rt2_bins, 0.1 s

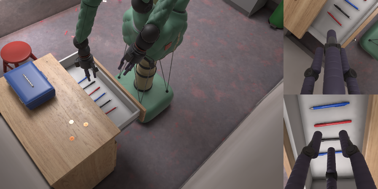R 33 -548 815, 24 -1 -97, 48 -87 13, 33. L 240 -480 1040, -19 -37 -91, -91 42 2, 31. Camera 749 -964 1931, -33 43 -84, 67 73 11

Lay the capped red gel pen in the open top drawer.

0 128 128 135 128 128 128 173 128 128 128 128 128 128 177
